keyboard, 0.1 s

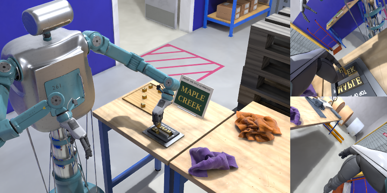R -276 995 1146, 0 100 0, 71 0 -71, 96, tips 15 -12 123, 21 106 124, 4 106 125. L 59 1189 1573, 0 100 1, 57 0 82, 9, tips 15 -31 124, 16 -64 125, 7 -45 63. Base. Camera 1274, -1 54 84, 100 1 0

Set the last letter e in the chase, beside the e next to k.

L> f5 s3 e3 x9
